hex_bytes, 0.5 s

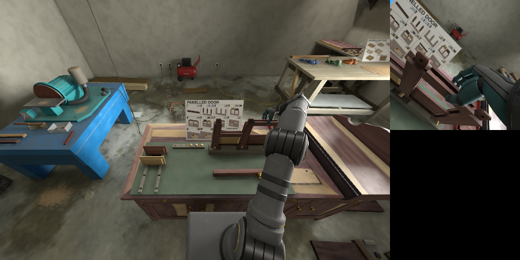R 397 506 573, -6 100 -2, 0 2 100, 19, tips 10 24 105, 19 56 105, 3 56 103. Base. Head 0 45. Camera 806, 0 71 71, 100 0 0

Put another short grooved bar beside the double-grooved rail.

7CA809B79800800800F25800800800800800800800800800800800800800800
